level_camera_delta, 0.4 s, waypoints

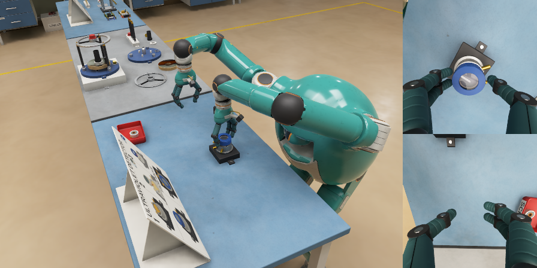R -95 709 1232, 1 100 1, -89 1 -46, 50, tips 0 -34 146, 12 33 147, -12 33 147. L 48 779 1054, 0 100 -1, -62 0 -78, 63, tips 0 41 145, 12 -39 146, -12 -39 146. Base. Camera 861, -3 58 81, 100 5 0

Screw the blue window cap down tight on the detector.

R500500500500500500499t500500500i500500500m500500500 L500500500500502500486t500492500i500507500m500507500
